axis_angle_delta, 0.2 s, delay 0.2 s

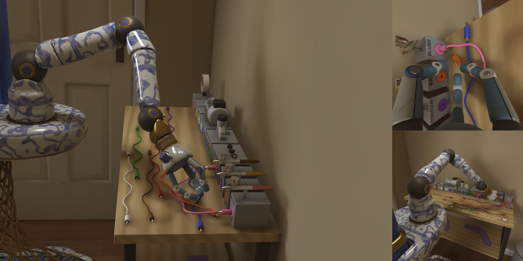R 573 -375 51, 52 -55 -65, -45 47 -76, 24, tips 0 -32 147, 12 7 147, -12 7 147. Base. Camera 405 -1501 660, 13 93 -35, 99 -11 6

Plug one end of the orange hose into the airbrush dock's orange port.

position: 2.8 -2.9 -1.5; rotation: 0.14 0.23 0.96 0.4; gripper: 2.4; thumb: 0.0 -0.1 0.1; index: 0.0 0.0 0.0; middle: -0.1 0.1 0.0
base: 0.0 0.0 0.0
